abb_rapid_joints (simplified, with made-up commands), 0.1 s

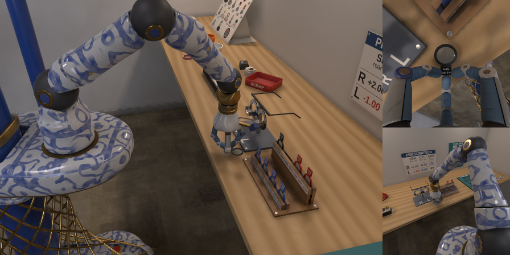R joints 14 50 36 101 -42 43 -165, 525 106 20, 0 0 -100, -87 -49 0, 12, tips 0 -18 132, 15 10 133, -4 2 131. Torso joints 538. Camera 438 -776 680, -3 84 -55, 100 2 -2
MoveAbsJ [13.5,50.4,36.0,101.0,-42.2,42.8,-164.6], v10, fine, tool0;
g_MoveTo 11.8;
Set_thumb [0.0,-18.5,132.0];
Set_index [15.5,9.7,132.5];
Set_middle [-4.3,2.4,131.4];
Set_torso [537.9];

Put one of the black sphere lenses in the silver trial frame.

MoveAbsJ [13.6,50.2,36.2,100.9,-42.1,43.1,-164.7], v30, fine, tool0;
g_MoveTo 0.0;
Set_thumb [0.0,-16.4,130.8];
Set_index [12.5,5.7,129.5];
Set_middle [-4.1,1.7,131.2];
